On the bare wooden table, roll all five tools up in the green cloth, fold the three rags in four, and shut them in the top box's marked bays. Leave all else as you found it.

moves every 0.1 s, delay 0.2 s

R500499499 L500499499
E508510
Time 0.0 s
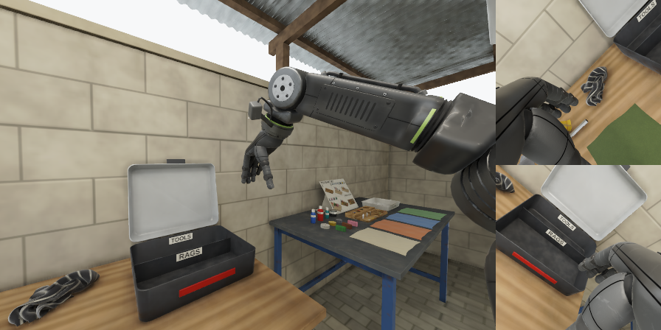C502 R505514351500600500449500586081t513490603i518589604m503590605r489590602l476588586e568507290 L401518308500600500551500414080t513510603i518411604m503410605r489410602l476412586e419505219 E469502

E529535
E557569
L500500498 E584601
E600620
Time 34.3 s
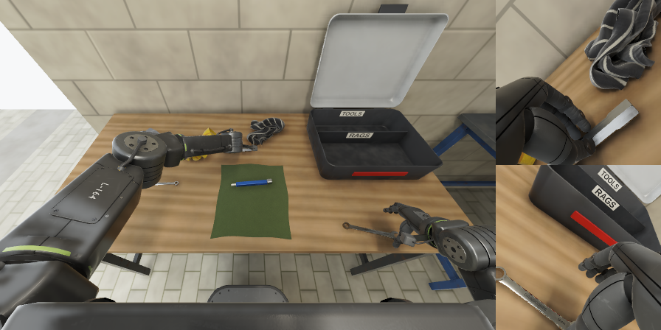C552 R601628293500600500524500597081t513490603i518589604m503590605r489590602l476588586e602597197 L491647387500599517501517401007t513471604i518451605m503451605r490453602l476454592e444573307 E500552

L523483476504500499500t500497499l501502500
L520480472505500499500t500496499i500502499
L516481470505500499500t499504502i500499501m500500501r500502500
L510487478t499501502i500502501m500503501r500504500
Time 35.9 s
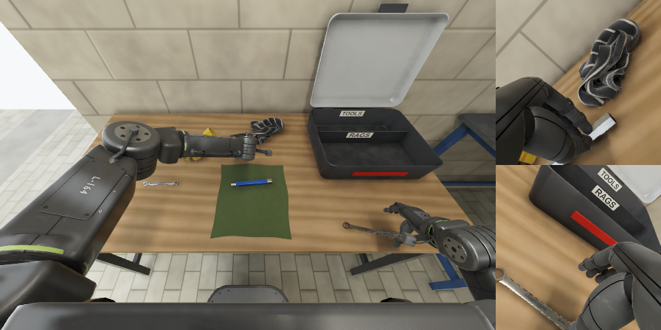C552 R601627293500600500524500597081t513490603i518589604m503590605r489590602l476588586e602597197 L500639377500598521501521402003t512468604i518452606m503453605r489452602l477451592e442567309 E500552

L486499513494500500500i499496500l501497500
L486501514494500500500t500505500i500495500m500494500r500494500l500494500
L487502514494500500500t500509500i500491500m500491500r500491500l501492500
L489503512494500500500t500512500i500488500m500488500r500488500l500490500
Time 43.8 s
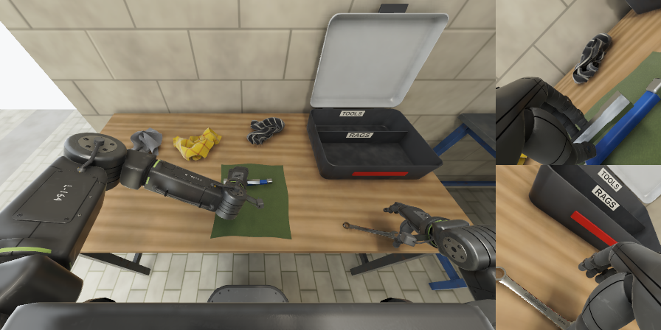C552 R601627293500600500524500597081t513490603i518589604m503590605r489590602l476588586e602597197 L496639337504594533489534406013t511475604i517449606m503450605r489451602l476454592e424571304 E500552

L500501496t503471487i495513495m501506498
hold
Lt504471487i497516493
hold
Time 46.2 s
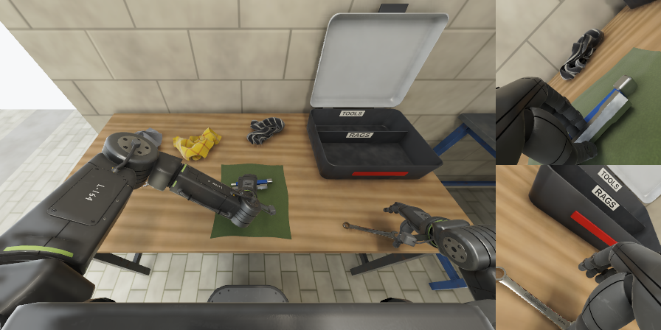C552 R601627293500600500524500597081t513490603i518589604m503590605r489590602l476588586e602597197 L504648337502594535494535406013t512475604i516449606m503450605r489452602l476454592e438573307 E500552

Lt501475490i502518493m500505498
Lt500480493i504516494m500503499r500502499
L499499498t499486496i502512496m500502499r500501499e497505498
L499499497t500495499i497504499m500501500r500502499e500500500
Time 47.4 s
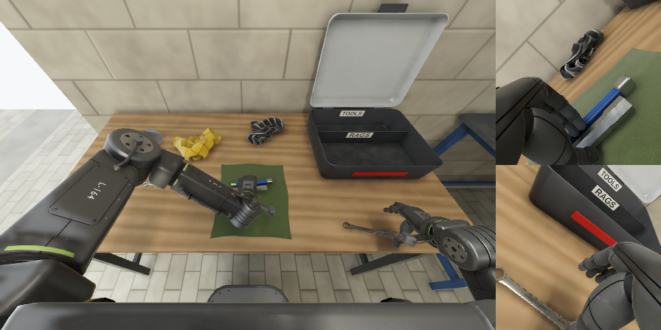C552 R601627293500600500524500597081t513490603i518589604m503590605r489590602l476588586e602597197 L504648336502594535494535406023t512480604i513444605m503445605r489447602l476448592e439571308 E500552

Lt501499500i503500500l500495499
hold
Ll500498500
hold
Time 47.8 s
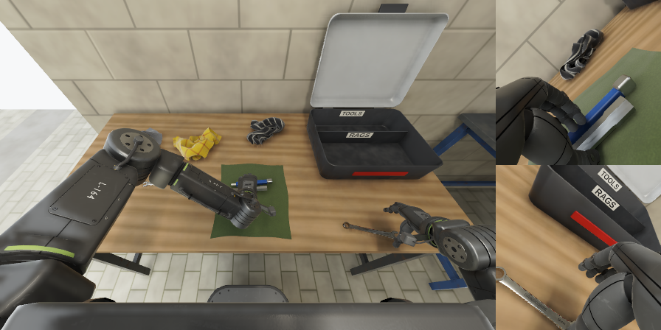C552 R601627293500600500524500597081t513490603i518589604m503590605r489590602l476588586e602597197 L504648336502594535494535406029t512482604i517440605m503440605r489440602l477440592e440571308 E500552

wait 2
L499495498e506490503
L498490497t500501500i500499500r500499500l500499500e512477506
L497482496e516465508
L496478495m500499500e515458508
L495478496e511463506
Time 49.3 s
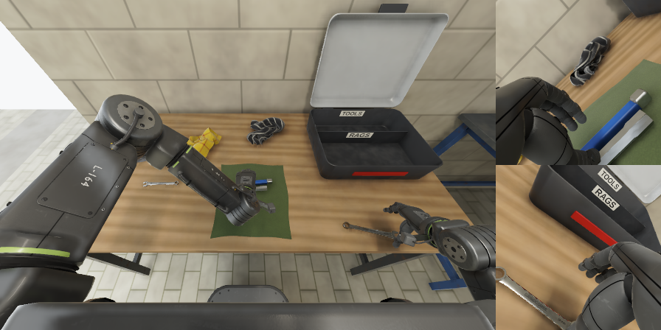C552 R601627293500600500524500597081t513490603i518589604m503590605r489590602l476588586e602597197 L502639335502594535494535406030t513482604i517439605m503439605r489439602l477437592e445555311 E500552

L485492500496498500500e477497499
L472485501493497500500t500504500i500496500m500496500r500496500l500496500e461490497
Re500500500 L457479502490496500500e449479493
L446478503489494500500t500504500i500496500m500497500r500496500l500496500e444473489
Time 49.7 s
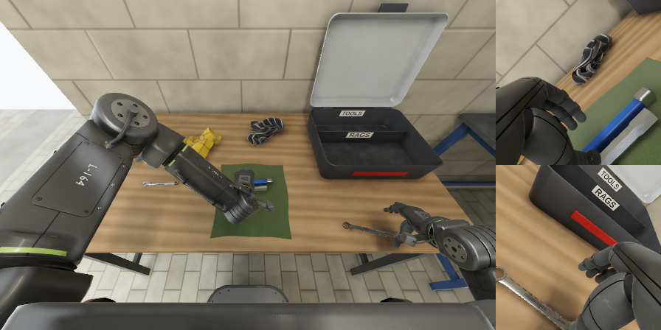C552 R601627293500600500524500597081t513490603i518589604m503590605r489590602l476588586e602597197 L500637335502595532495532406033t513483604i517438605m503437605r489437602l477436592e443554311 E500552

L440482503489494500500i500498500e443470485
L437487502490493500500t500503500i500498500m500498500r500497500l500498500e442477480
L436490503491493500500e437488474
L435493503492493500500t500502500i500498500m501498500r500498500l500498500e431504466
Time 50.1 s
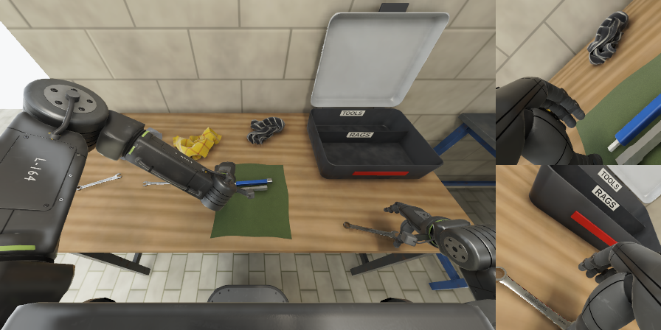C552 R601627293500600500524500597081t513490603i518589604m503590605r489590602l476588586e603597197 L483631335500598521501521402041t513487604i517434605m503434605r489433602l477431592e427547308 E500552

L434494504492493500500e428513458
L433495504493494500500t500502500i500498500m500498500l500498500e431520451
L432496505493494499500r500499500e437521447
L432496505494494499500t500502500i500498500m500498500r500499500e447516446
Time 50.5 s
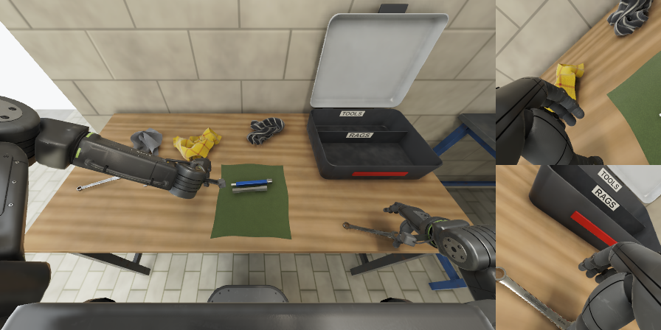C552 R601628293500600500524500597081t513490603i518589604m503590605r489590602l476588586e603597197 L463629336500599512508512401044t512489604i518432605m504432605r489431602l477429592e405546298 E500552

L432496505495494500500r500499500
L432497505495494500500r500499500l500499500
L433498505496494500500r500499500e472503455
L433498505497493499500m500499500
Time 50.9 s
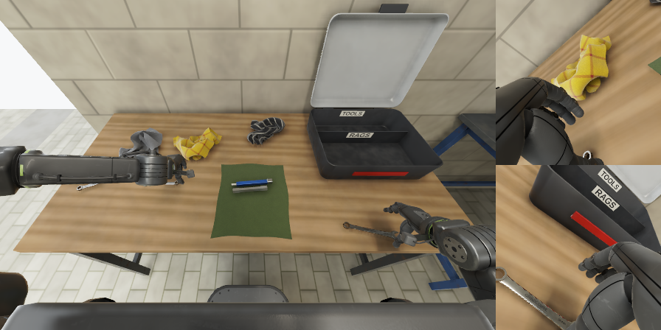C552 R601627293500600500524500597081t513490603i518589604m503590605r489590602l476588586e603597197 L441628338500600505515505401048t512491604i518430605m504430605r489430602l476428592e387551281 E500552

L433498503497493500500
L433499503498494500500
L433499503499494500500
L434501502500494500500
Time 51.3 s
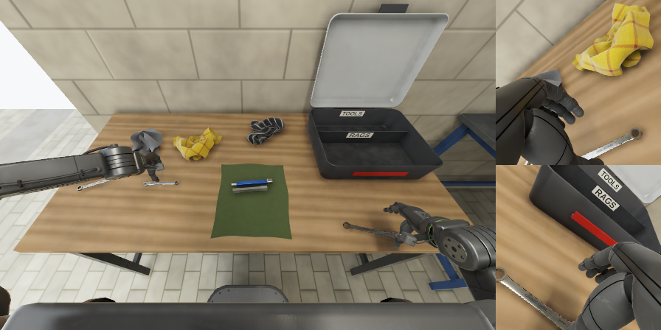C552 R601627293500600500524500597081t513490603i518589604m503590605r489590602l476588586e603597197 L420628339500600500522500402049t512491604i518430605m504429605r489429602l476427592e379552267 E500552

L434502502500494500500
L434504501500494501500
L434506501500494501500
L435508501500494501500
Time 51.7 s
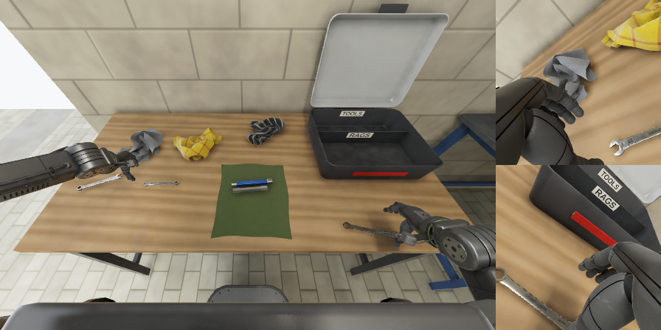C552 R601627294500600500524500597081t513490603i518589604m503590605r489590602l476588586e603597197 L398628341501600500528499404049t512491604i518430605m504429605r489429602l476427592e375553257 E500552

L435509501501494500500
L435510501501495500500
L434511501501495500500
L440510501500495501500
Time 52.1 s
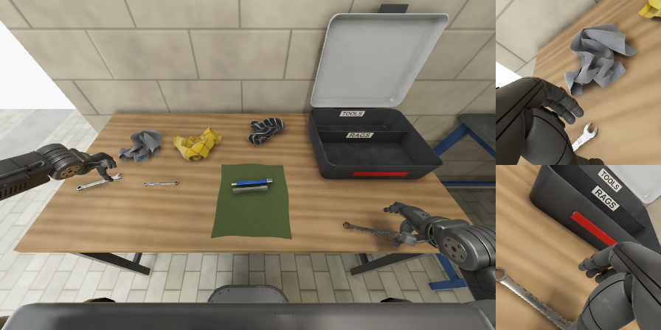C552 R601627294500600500524500597081t513490603i518589604m503590605r489590602l476588586e603597197 L377631341501600500534499406049t512491604i518430605m504429605r489429602l476427592e374554253 E500552

L451509501500495501500
L467505501
L482502500
hold
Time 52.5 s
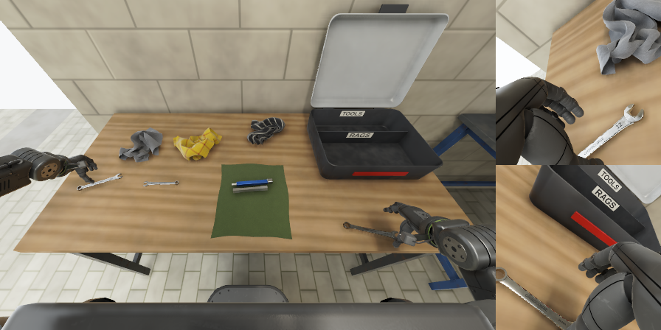C552 R601627294500600500524500597081t513490603i518589604m503590605r489590602l476588586e603597197 L359635342501600500539499408049t512491604i518430605m504429605r489429602l476427592e374555254 E500552

L498499499
hold
hold
hold
hold
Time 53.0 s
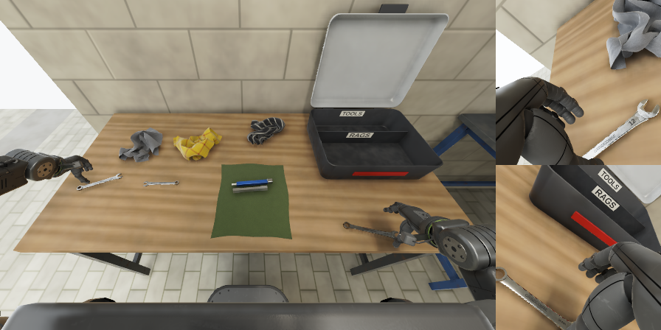C552 R601627294500600500524500597081t513490603i518589604m503590605r489590602l476588586e603597197 L356635342501600500540500408049t512491604i518430605m504429605r489429602l476427592e374555255 E500552

L503499499
hold
hold
hold
hold
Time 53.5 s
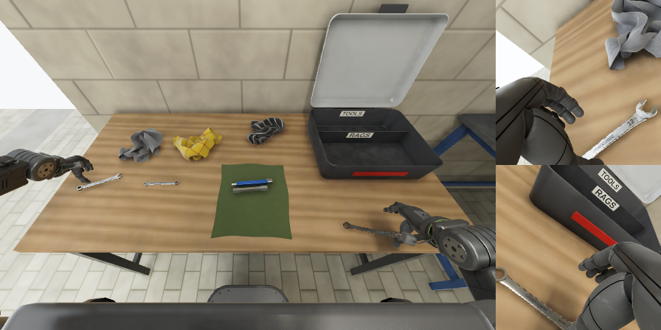C552 R601627294500600500524500597081t513490603i518589604m503590605r489590602l476588586e603597197 L356635342500600500539500408049t512491604i518430605m504429605r489429602l476427592e374555255 E500552

Li500499500
Lt500503501i499497501m500504499r500501500
Lt500508501i498491501m500518491r500513496l501505500
Lt500514500i496488500m501529476r501531481l504527495
Lt500515499i496487499m501527464r502533465l506539477
Lt500511498i497490498m502516471r503521460l504530463
Lm501505485l502513467
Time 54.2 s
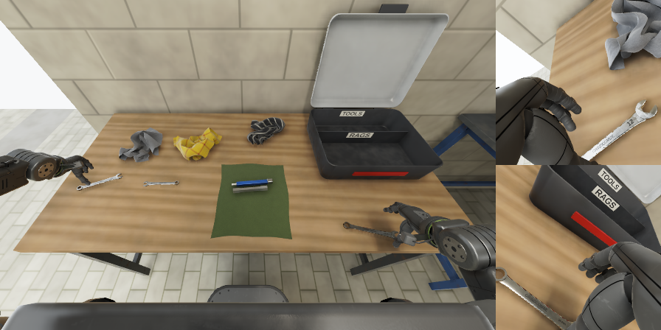C552 R601627294500600500524500597081t513490603i518589604m503590605r489590602l476588586e603597197 L356635342500600500540500408052t512499605i515421606m503448595r489445596l478437592e374555255 E500552

Lm500502494
Lm500500496
Lr500500499
Ri499500500m500494500r500499500 Ll501500498
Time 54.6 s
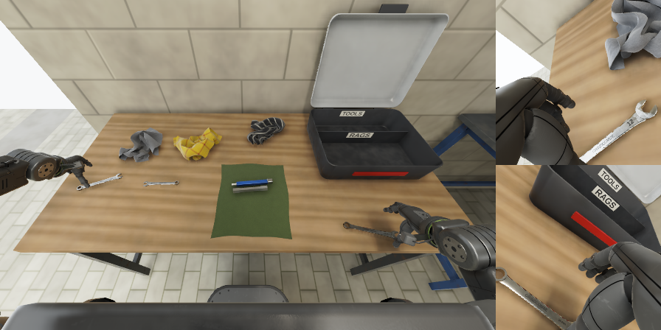C552 R601627294500600500524500597081t513490603i518589604m503590605r489590602l476588586e603597197 L356635342500600500540500408060t512510603i513411604m505464566r492466557l482468554e374555255 E500552

Ri498500500m500472495r500483501l501493503 Lm500500499
Ri496500500m501453477r501456489l503469505
Ri496500500m502457464r502447464l506449488 Ll500500499
Rm502477467r502465456l505455464
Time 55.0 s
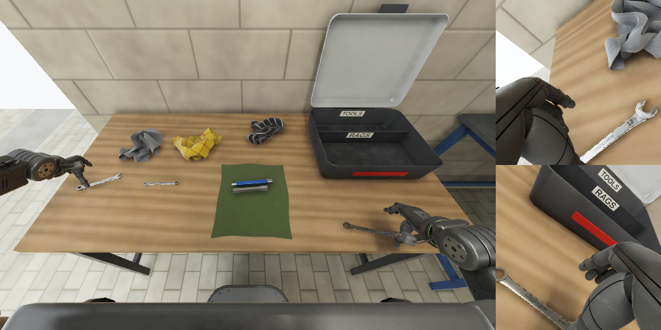C552 R601627294500600500524500597081t513490603i517589604m503579605r489585603l477586587e603597197 L356635342500600500540500408060t512510603i513411604m505463563r492466556l482468552e374555255 E500552

Rr501488469l505478461
Rm500498493l501497477 Ll500499499
Rm500499495l500501493
Rt500502501i500497501r500500496l500500497 L500500499t500494502i500502501
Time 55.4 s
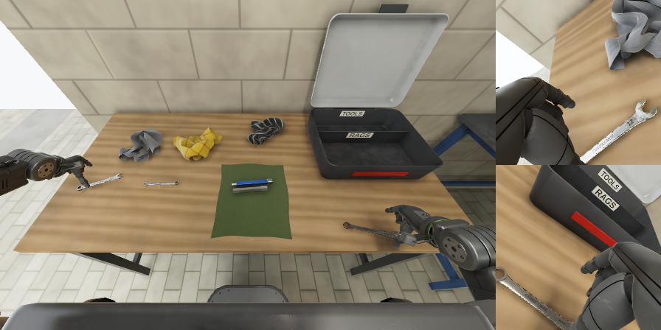C552 R601627294500600500524500597060t513489603i513588604m505537567r492534561l483532558e603597197 L356635342500600500540500408060t512510603i513411604m505463563r492466556l482468551e374555255 E500552

R501502500t500505501i500495501 L500501500i500504501
R501506500t500507501i500493499l500500499 L500502500t500493500i500507501
R501510501t500509498i500490491 L500504501t500492496i500511495
R502514502500499500500t500510493i500491489 L500505501t500490490i500513488
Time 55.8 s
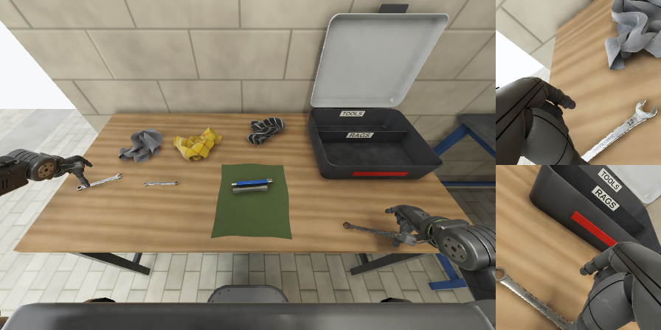C552 R601627294500600500524500597057t513491604i513584605m505536562r491533556l482533550e603597197 L356635342500600500540500408055t512506604i513413605m505463563r492466556l482467550e374555256 E500552

R502516503i500491487 L500507501t500489487i500511487
R502517503i500490493 L500507502501499501500t501490490i501509492
R502517503t495495494i501490496 L500508502t501489494i501510497
R502517502t498496489i501493499 L500508502t501490498i501510499
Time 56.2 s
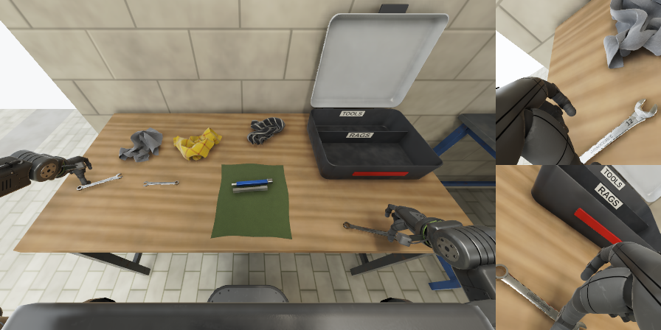C552 R602631294500600500523500597033t518508603i513571595m505536562r491533556l482533550e603598198 L356637342501600500539500408035t513494596i513430595m505463563r492466556l482467550e375556257 E500552

R501517502t499500488i501495500 L500509501t501495499i501505499
R501517501t500508491i500496500 L500509502500500500500t500498500i500504500
R501517501t501511495 L500510502i500502500
R502517501t501511498i500499500 L500511502t500499500
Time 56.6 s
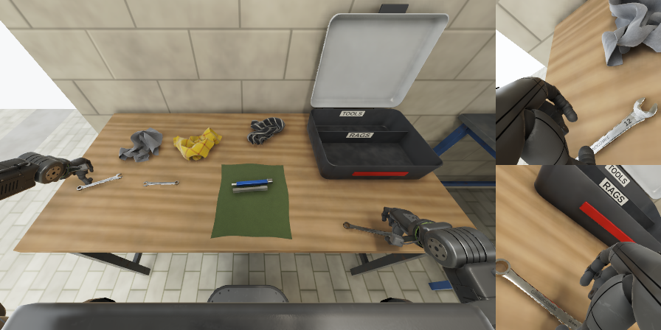C552 R602637296500600500523500597029t513506595i514561591m505536562r491533556l482533550e601599198 L356640343500600500540501408018t514482591i514440591m505463563r492466556l482467550e376557259 E500552

R502517501t500504499 L500511502t500498500
R501516501t500501500 L500511501t500498499i500503499m500500499r500500499
R501514501t500501500 L500509501t500498500i500501500m501500500
R501511500t500499500i500499500 L501507501t500498499i500502499m501500500
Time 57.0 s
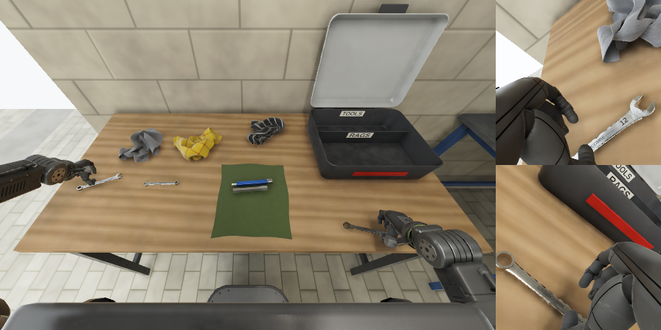C552 R602642296500600500523500597017t514518591i514558591m505536562r491533556l482533550e600601199 L356644344500600500540500408016t514481591i514442591m505464562r492466556l482467550e377558262 E500552

Rt500504499i501495499m500500499r500501499l500500499 Lt501499500i500499500m500500501
R500503499t500501500i500499500m500501500r500501500l500501500
R500501499t500504499i500497499m500500499r500500499l500500499 Lr500500501
Rt500501500i499503500m500500501r500500501l500500501
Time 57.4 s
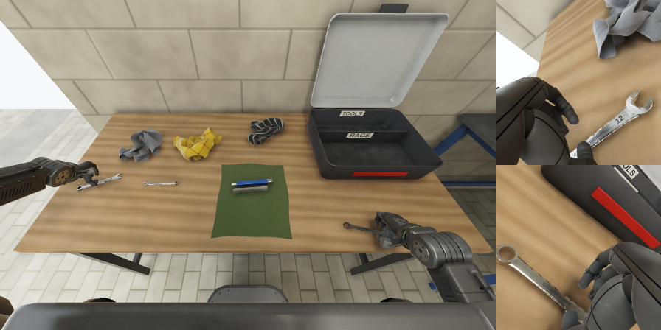C552 R603646297500600500523500597016t514518590i514557591m505536562r491534555l482533550e599602199 L356647345500600500540500408012t514479590i514444591m506464562r492466555l482467550e378560263 E500552

hold
hold
Ri500501501
hold
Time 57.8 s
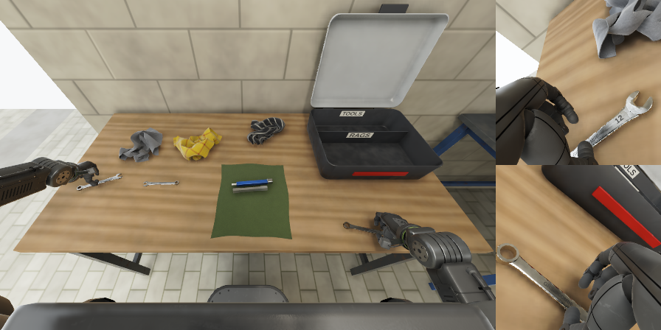C552 R602647297500600500523500597014t514521590i514558591m505536562r492534556l482533550e599602199 L356647345500600500540500408013t515479590i514443591m505464563r492466556l482467550e378560264 E500552

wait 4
R501500499
R502500499
hold
hold
hold
R500503499 L500502499
R500506499 L500505499
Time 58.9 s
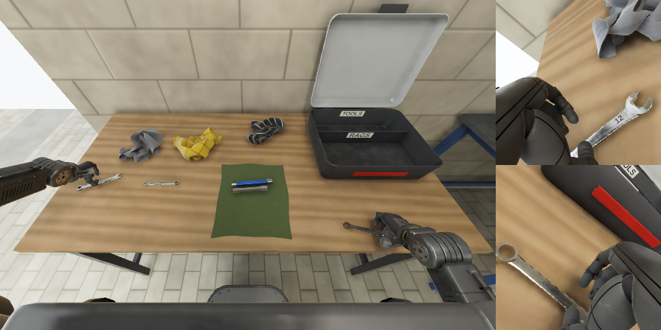C552 R603647297500600500523500597014t514521590i514559592m505536563r492534556l482533550e599602199 L356647345500600500540500408013t515479590i514443591m505464563r492466556l482467550e378560264 E500552

R500510499 L500510499
R500513500 L501512499
R500513500 L501512499
R500510499 L501509499
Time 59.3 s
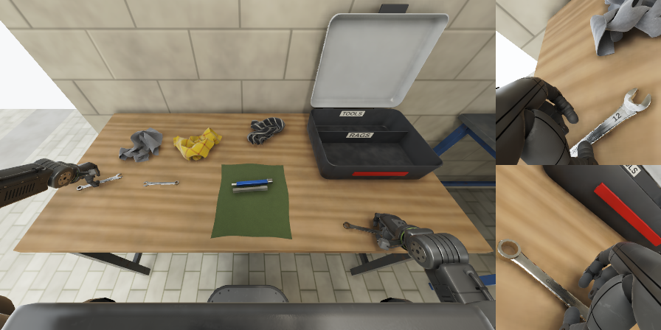C552 R603649297500600500523500597014t514521590i514559592m505536563r492534556l482533550e599603199 L356649345500600500540500408013t515479590i514443591m505464563r492466556l482467550e378561264 E500552

R500506499 L500506498
hold
hold
hold
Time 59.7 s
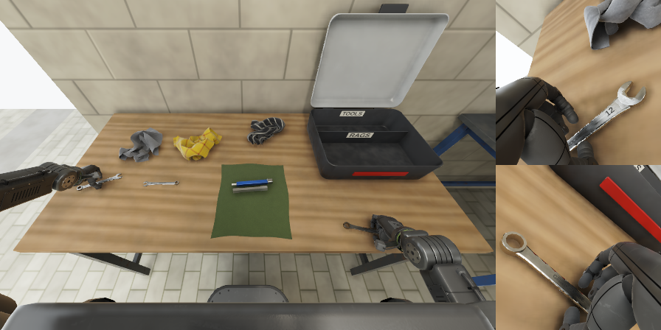C552 R602652297500600500523500597014t514521590i514559592m505536563r492534556l482533550e597604199 L356652345500600500540500408013t515479590i514443591m505464563r492466556l482467550e379562266 E500552

hold
hold
R501501499 L501500500
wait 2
R500501499 L500500499
R500501499 L500501499
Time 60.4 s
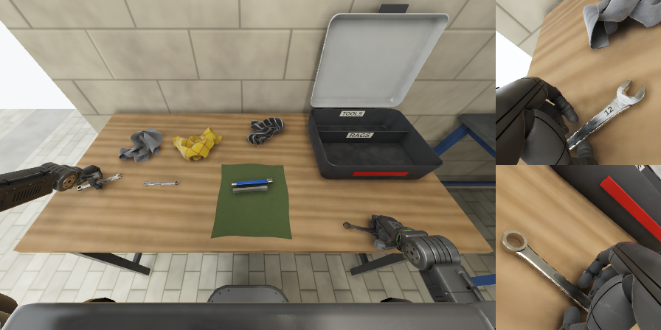C552 R603652297500600500523500597014t514521590i514559592m505536563r492534556l482533550e597604199 L356653345500600500540500408013t515479590i514443591m505464563r492466556l482467550e379563266 E500552

R500502499
L501501499
hold
R501501499 L501500499
R501502499 L500500499
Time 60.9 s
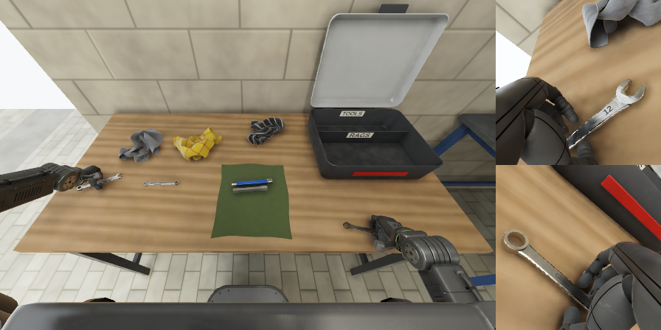C552 R602653297500600500523500597014t514521590i514559592m505536563r492534556l482533550e597604199 L356653345500600500540500408013t515479590i514443591m505464563r492466556l482467550e380563267 E500552

L500501499
R500502499
L501501499
Li500499501
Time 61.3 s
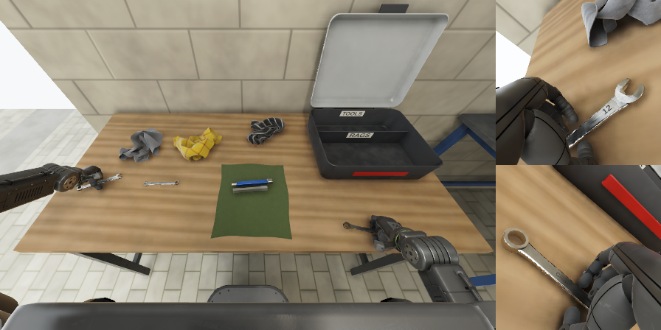C552 R603653297500600500523500597014t514521590i514559592m505536563r492534556l482533550e597604199 L356653345500600500540500408013t515479590i514443591m505464563r492466556l482467550e380563267 E500552

Ri500499500 Lt499500500
R500501499500499500500
hold
Lt500501501
Lt500501501i499499502
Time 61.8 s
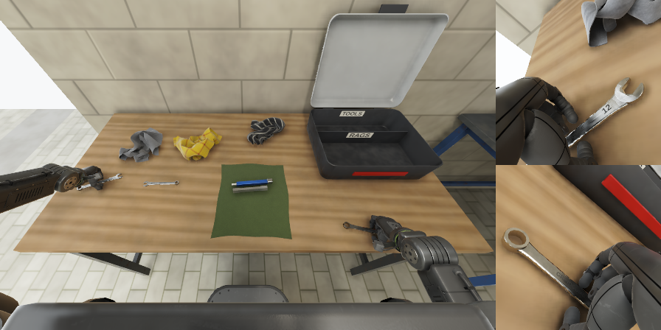C552 R602654297500600500523500597014t514521590i514558591m505536563r492534556l482533550e597604200 L356654345500600500540501409013t514479590i514442591m505464563r492466556l482467550e380564267 E500552

Rt501502501i500498501 Lt501498500i500502501
Rt501505500i501496500 Lt500495500i500504501
Ri500496500 Li501505500
Ri500495501 L500500499t500497500i500505500
Ri500496501 Li500504500
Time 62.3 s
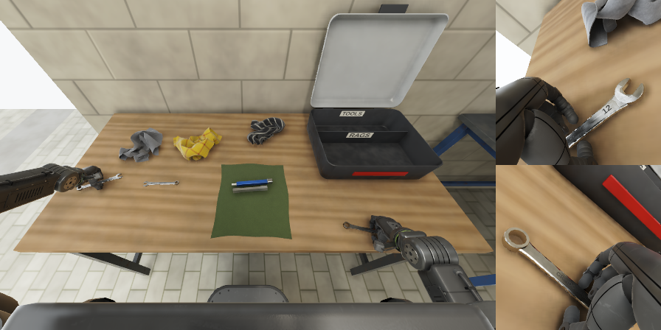C552 R602654297500600500522500597011t514523591i514557591m505536563r492534556l482533550e597604199 L356654345500600501540501409011t514477590i514444591m505464563r492466556l482467550e380564267 E500552

Rt500501500i501496500 Lt500499500i500504501
Rt500502500i501495500 L501500499t500498500i500504501
Rt500502500 Lt500497500i500504500
Rt500499500i499500500 Lt500497500i500502500
